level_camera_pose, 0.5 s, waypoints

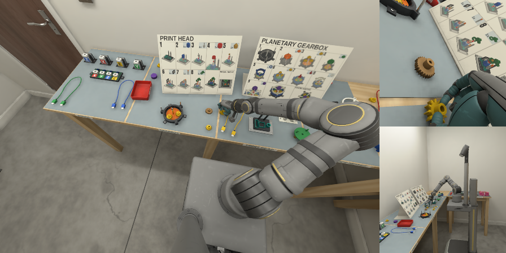R 183 677 448, -3 100 4, -56 -5 83, 6, tips 15 25 91, 15 50 92, 6 36 62. Base. Camera 685, 0 89 46, 100 0 0
R546669362497600504444495583006t500500500i500500500m500500500 B500500500

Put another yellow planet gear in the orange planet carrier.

R546669362497600504444495583000t501506498i501495497m500500497
